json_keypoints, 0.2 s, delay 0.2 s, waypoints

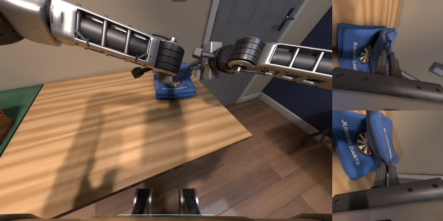R 560 -113 978, 76 38 -52, 54 6 84, 6. L 542 18 978, 84 11 -54, 53 7 84, 7. Base. Head 0 49. Camera 118 0 1201, 66 0 -75, 0 -100 0
{"right": {"points": [468.5, -159.1, 1040.2, 553.0, -114.0, 966.8, 567.2, -112.3, 988.8]}, "left": {"points": [441.8, 4.9, 1042.3, 549.3, 19.0, 989.0, 534.8, 17.1, 966.2]}, "base": [0.0, 0.0, 0.000], "head": [-0.001, 0.851]}

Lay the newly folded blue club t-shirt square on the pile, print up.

{"right": {"points": [446.6, -161.4, 1007.8, 530.3, -116.2, 933.5, 544.7, -114.4, 955.3]}, "left": {"points": [420.9, 1.7, 1010.3, 527.2, 16.3, 955.1, 512.6, 14.3, 932.8]}, "base": [-0.1, 0.0, 0.000]}
